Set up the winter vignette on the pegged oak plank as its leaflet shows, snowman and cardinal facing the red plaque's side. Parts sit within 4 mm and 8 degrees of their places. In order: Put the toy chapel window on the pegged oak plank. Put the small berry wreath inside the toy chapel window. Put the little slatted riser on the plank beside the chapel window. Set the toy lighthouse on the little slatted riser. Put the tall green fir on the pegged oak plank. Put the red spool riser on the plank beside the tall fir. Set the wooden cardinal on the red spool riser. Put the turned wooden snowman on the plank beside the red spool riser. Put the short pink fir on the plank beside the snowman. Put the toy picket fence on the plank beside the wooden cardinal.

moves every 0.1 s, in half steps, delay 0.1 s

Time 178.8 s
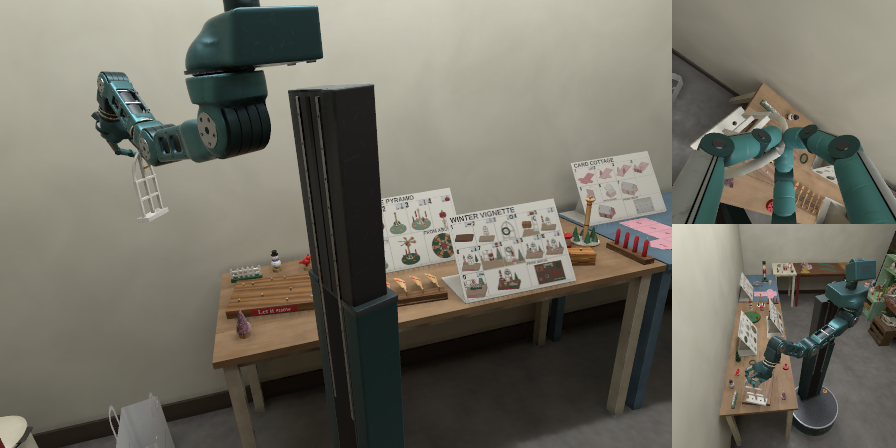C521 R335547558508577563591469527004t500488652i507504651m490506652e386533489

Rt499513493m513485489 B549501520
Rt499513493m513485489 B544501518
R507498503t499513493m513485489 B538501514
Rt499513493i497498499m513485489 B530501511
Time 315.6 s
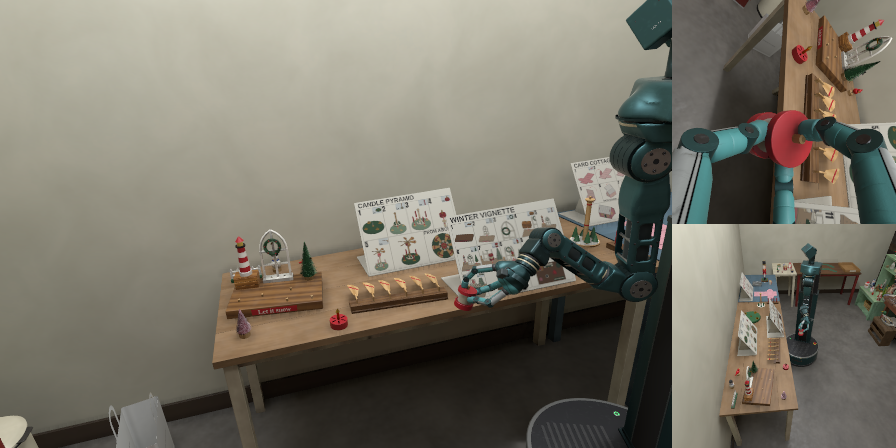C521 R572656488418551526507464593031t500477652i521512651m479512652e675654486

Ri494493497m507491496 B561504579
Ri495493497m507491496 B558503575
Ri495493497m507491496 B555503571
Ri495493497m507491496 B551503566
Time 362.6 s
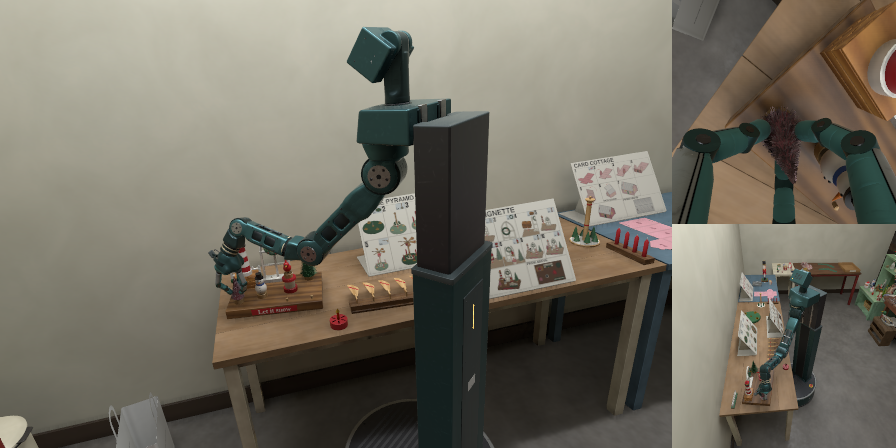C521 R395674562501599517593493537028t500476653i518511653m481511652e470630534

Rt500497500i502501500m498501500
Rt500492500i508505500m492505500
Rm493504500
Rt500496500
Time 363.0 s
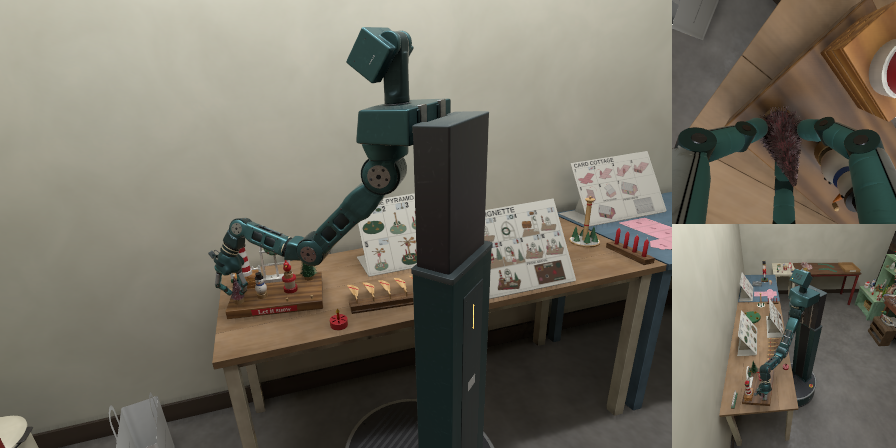C521 R395674562501599516593493537039t500470653i523513653m477513652e470630535

hold
Rt500501500
hold
hold
R502474493
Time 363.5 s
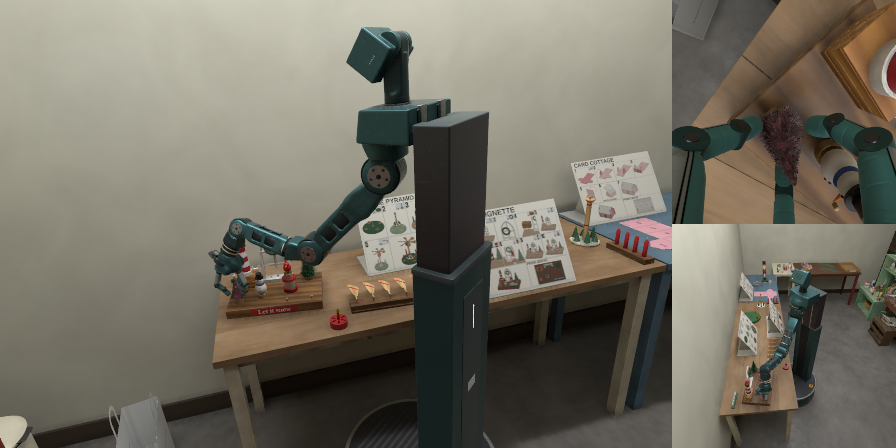C521 R395674562501599516593493537046t500468653i527516653m473516652e470630535

R508446484500498500500
R522424466502492503500
R536416451508486507500
R549418438510478513500
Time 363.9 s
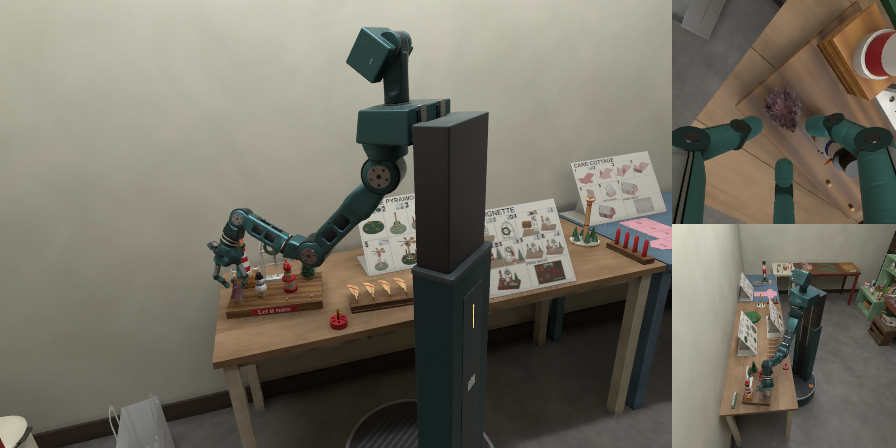C521 R399660555497598519591495542046t500469653i527516653m473516652e472632532

R557422430509470518500
R555424426504462525500
R544422425497458530500
R525418426486456531500
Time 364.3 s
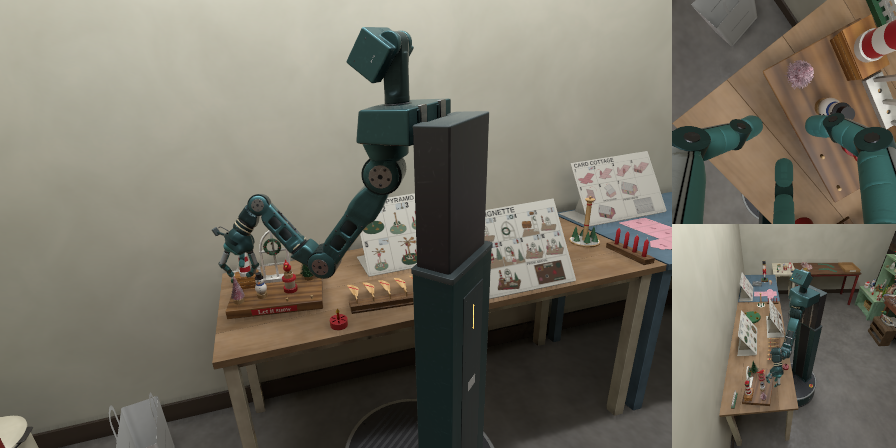C521 R409643540474595518577509563046t500469653i527516653m473516652e479639527

R504414429476456528500
R485412434468458521500
R472412439465460514500
R466420448469468506500
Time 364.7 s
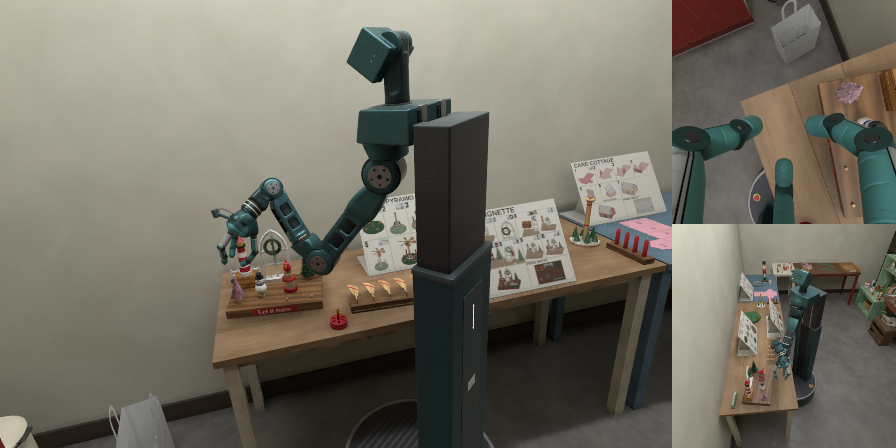C521 R407624525457590489551534579046t500469653i527516653m473516652e474634532

R466434458477476502500
R479462476487488500500
R493486490
R500498497498500501500
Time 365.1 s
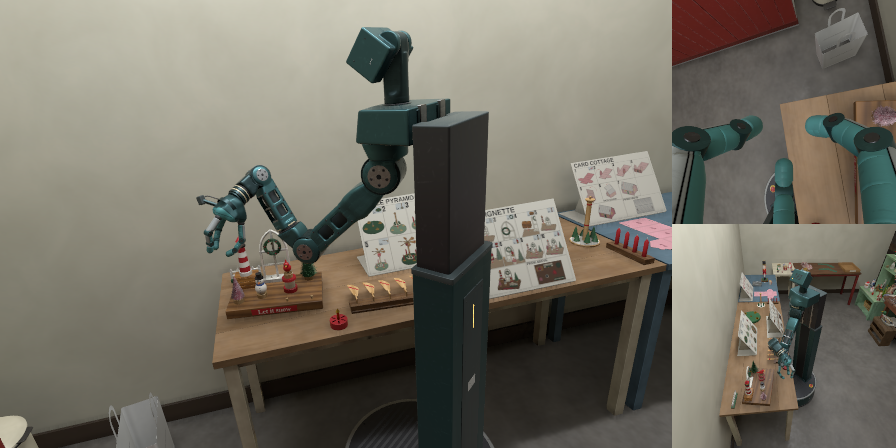C521 R402615518459588475543543580046t500469653i527516653m473516652e467627534

hold
hold
B503500493
B507500481
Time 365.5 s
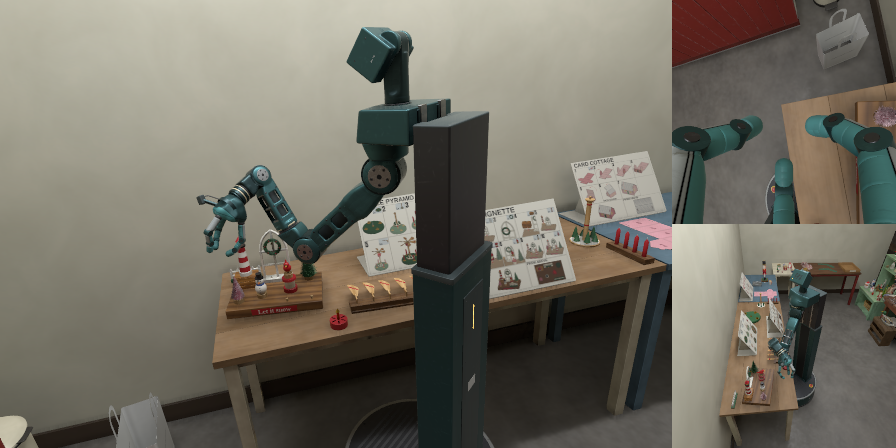C521 R402615519458587475543543579046t500469653i527516653m473516652e468627535

R499500506 B512500466
B517499454
B521499443
B525499435
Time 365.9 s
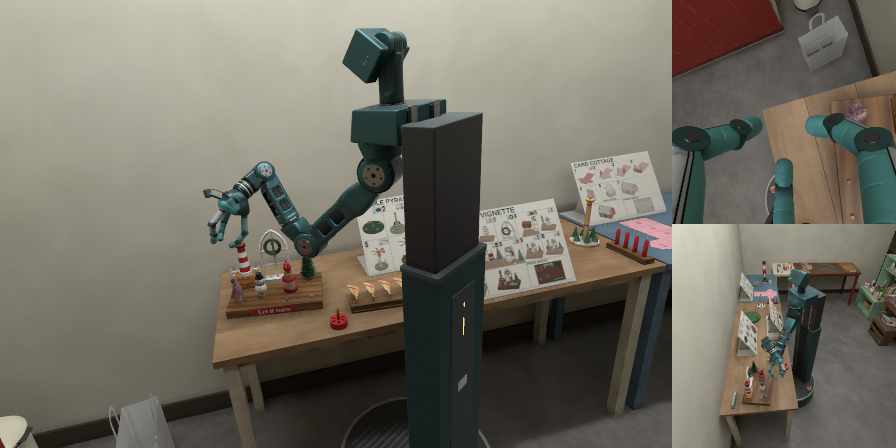C521 R401615542455587481553543573046t500469653i527516653m473516652e468627549

R500500503 B527498429
B528498425
B528498424
B528498427
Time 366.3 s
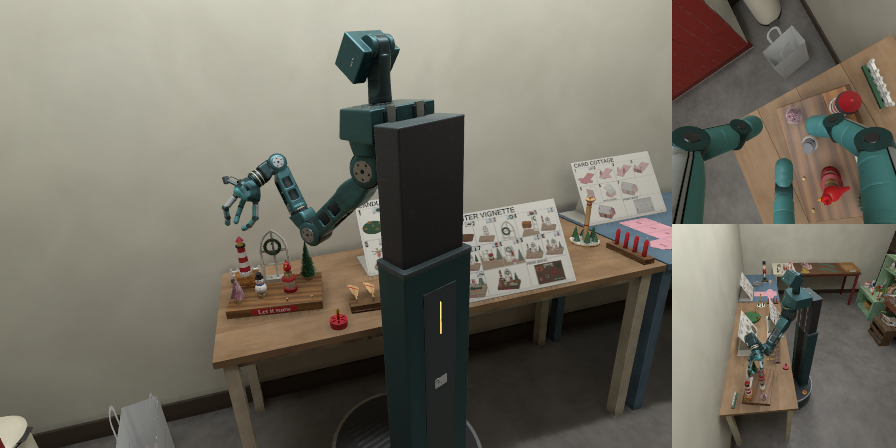C521 R406615580452587491567543560046t500469653i527516653m473516652e473627572

B526498430
B524498438
B520499446
B516499458
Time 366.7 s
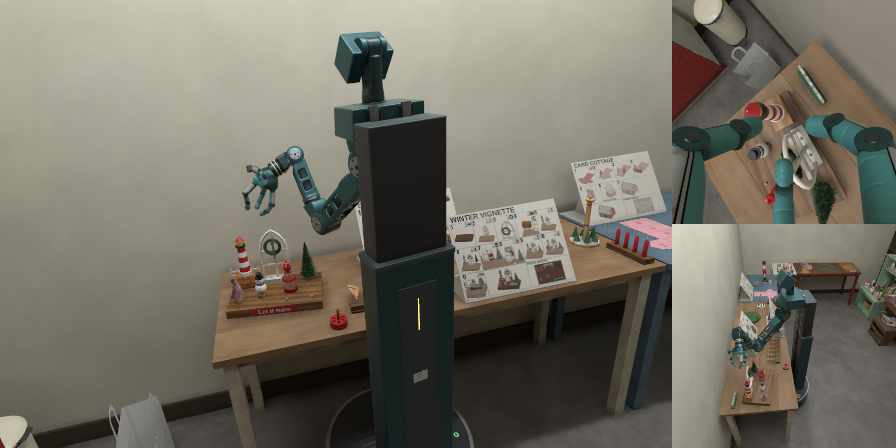C521 R417615613451587500577543546046t500469653i527516653m473516652e481627591

R500500496 B511499469
B507499482
hold
R497498495
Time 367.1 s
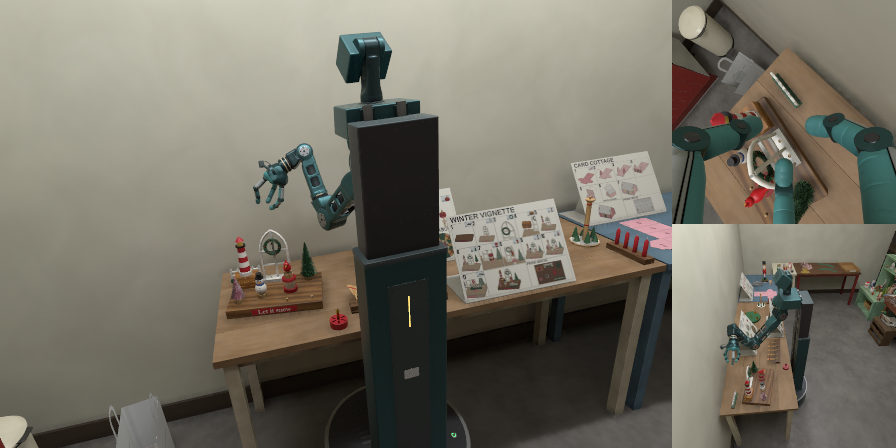C521 R422615622451587503580543541046t500469653i527516653m473516652e484627597

hold
hold
hold
hold
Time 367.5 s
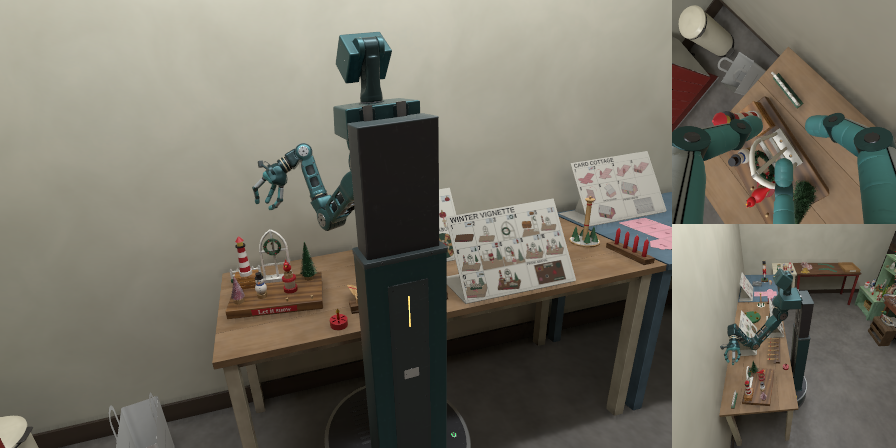C521 R421615621451587503580543541046t500469653i527516653m473516652e484627597

R491524501499498502500 B500500500
R479552499501496504500
R468580500502492507500
R462596500503490509500
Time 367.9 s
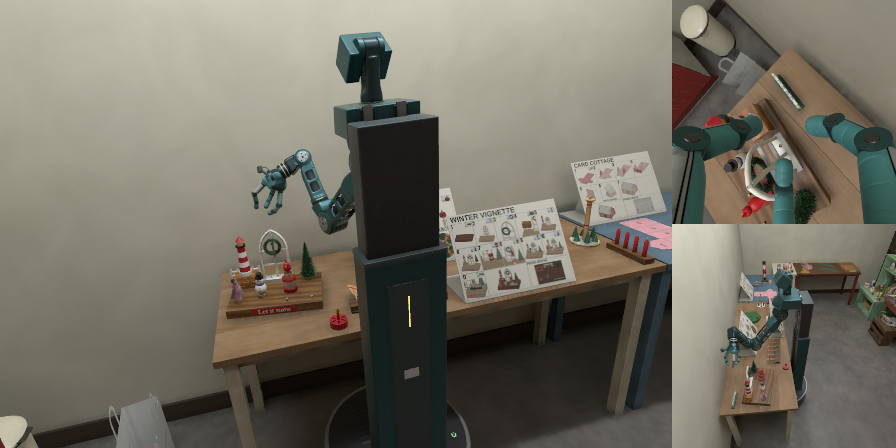C521 R417625621449586502578545544046t500469653i527516653m473516652e486632592

R460606501502488513500
R459606503502488513500
R459606503502488513500
R458606501502486513500
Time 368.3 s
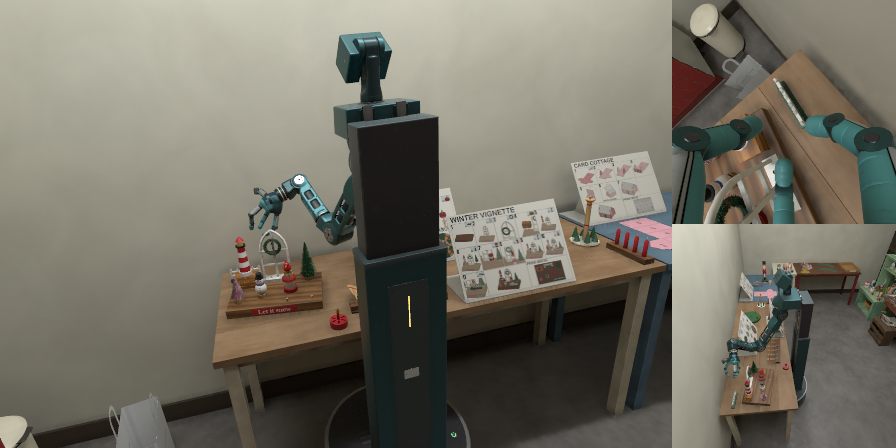C521 R408647622441581498569551551046t500469653i527516653m473516652e490639585

R458600501500488513500
R460592501501492509500
R466572501503496505500
R475550500501498503500
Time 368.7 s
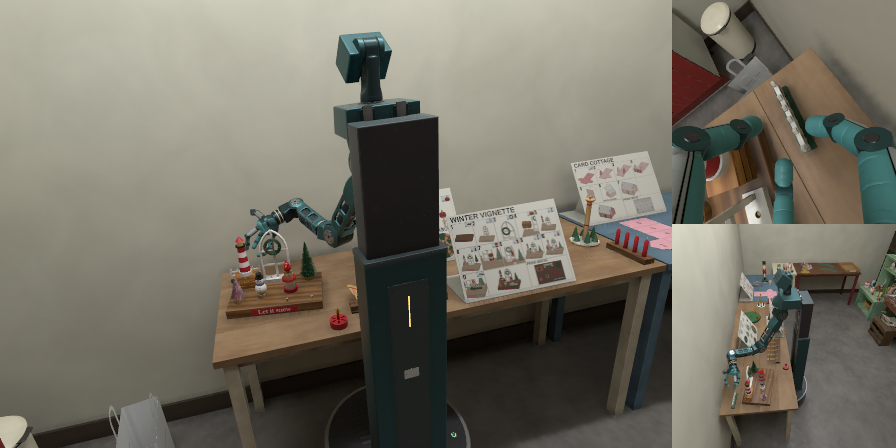C521 R399667621436577494562555556046t500469653i527516653m473516652e488638584

R485528499
hold
hold
hold
R488528498
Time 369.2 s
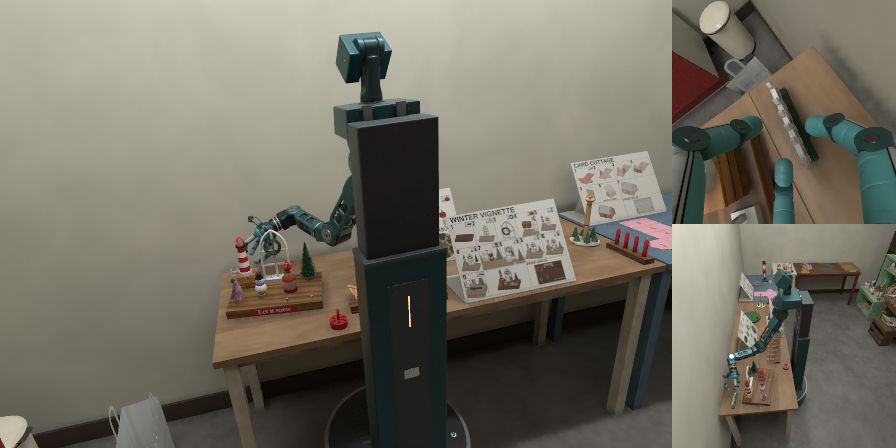C521 R397670621436577494561556556046t500469653i527516653m473516652e487638584

R476556496
R470562494
R470548496t500503500i497499500m502499500
R475534498t500509500i493496500m507496500
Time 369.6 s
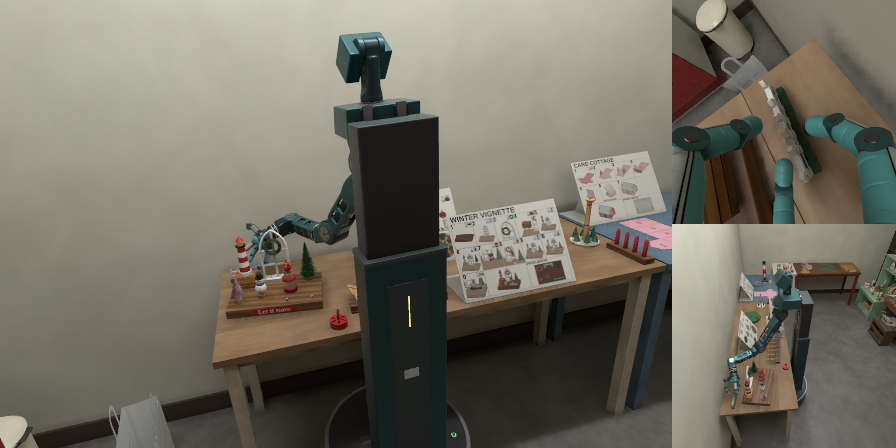C521 R392680620436577493561556556046t500469653i527516653m473516652e483634586

R484522499t500501499i498499499m502499499
R492510497t500506498i492496497m508496497
Rt500504500i497498500m503498500
R500500500t500503501
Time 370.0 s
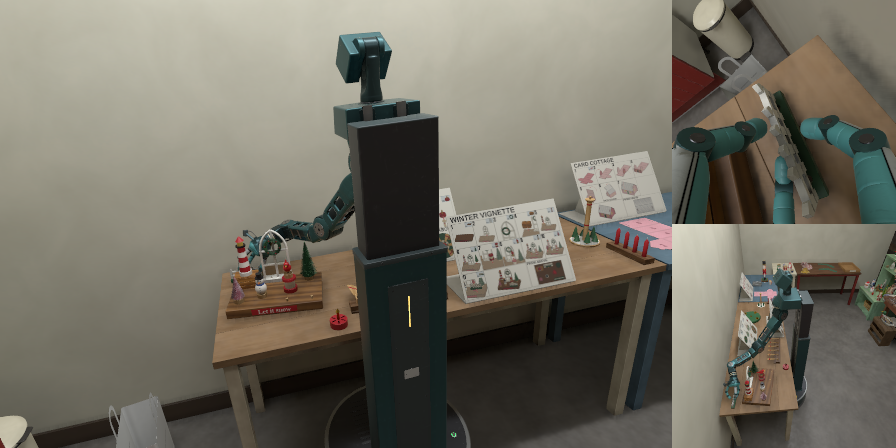C521 R389684620436577493561556556033t500474651i521512651m479512651e480632587

Rt500502501i499499501m501499501
Rt500504500i497498500m503498500
Rt500505500i496498500m504498500
Rt500505500
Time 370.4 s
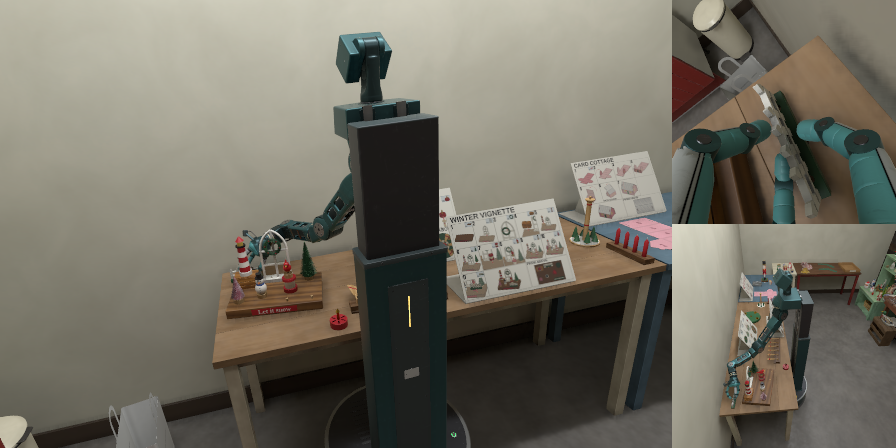C521 R389684620436577494561556556026t500479652i519511652m481511652e480632587

Rt500505500i496498500m503498500
Rt500505500i496498500m504498500
Rt500505500i496498500m504498500
Rt500505500i496498500m504498500
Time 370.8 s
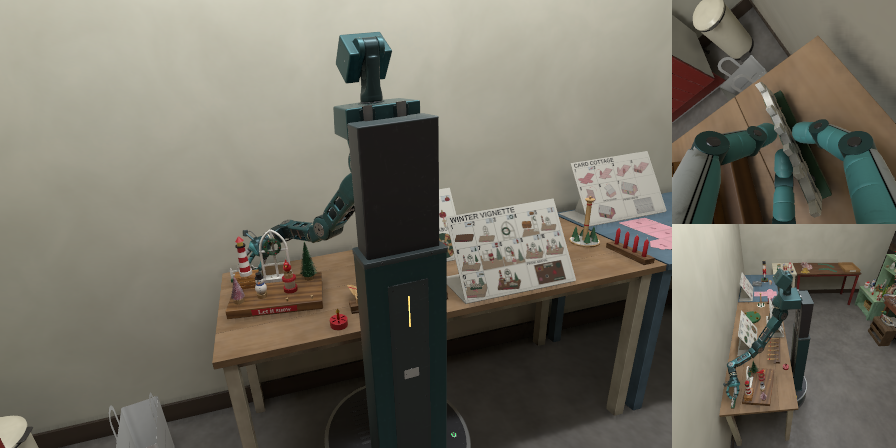C521 R389684620436577494561556556018t500484652i515509652m484509652e480632587

Rt500505500i496498500m504498500
Rt500500499i499500500m504498500
Rt500499500m504498500
Rm505497500
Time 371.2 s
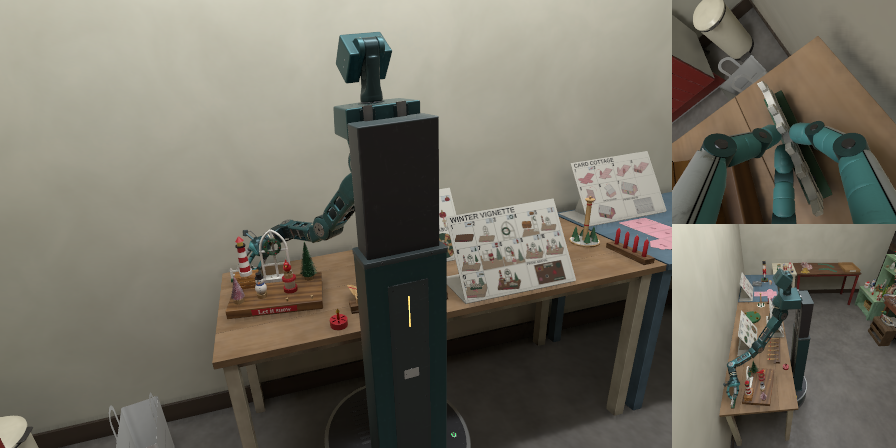C521 R389684620436577494561556556011t500487652i513508653m489506653e480632587

hold
Rt500501499i498499499m502499499
Rt500506497i492495496m507496495
Rt500511495i486492492m513493491
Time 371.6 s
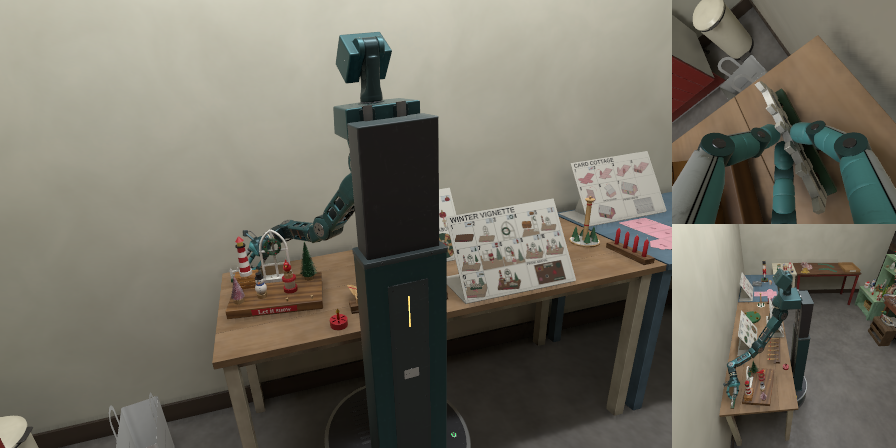C521 R389684620436577494561556556008t500488652i513508653m492505653e480632587

Rt500513493i482490489m516491489
Rt500510495
Ri482489489m514492491
Rt500507496
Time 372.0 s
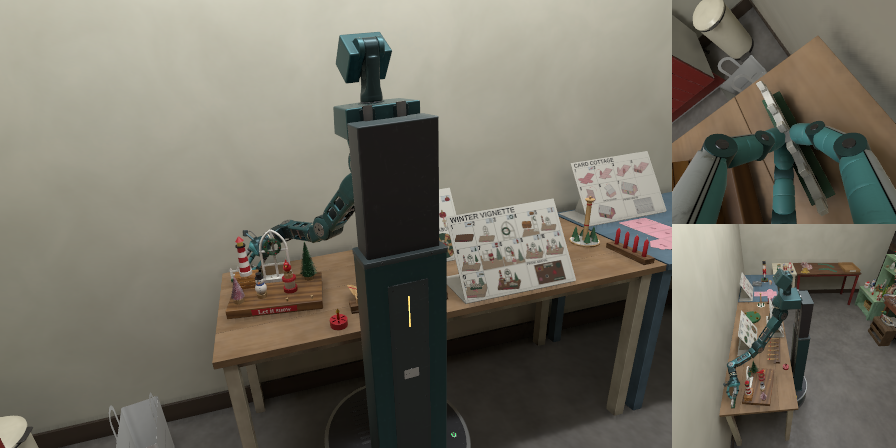C521 R389684620436577494561556556003t500492650i513507652m494503651e480632587

Rm513493492
R503496499i482490490m513493492
R517478499
R535458501500502500500
R561448501502506501500i482490489m513494492
